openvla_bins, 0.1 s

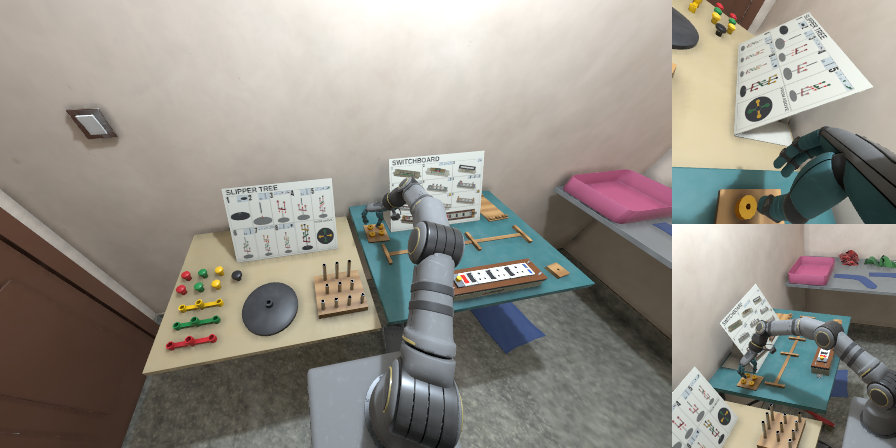R 141 -4 878, 0 72 69, -86 -35 37, 31, tips 13 18 105, 20 61 105, 6 61 106. Base. Head -10 44. Camera 694, 0 -72 -69

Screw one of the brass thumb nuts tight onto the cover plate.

128 132 133 128 128 128 98 128 128 128 128 128 128 128 128 128 128 128 128 128 128
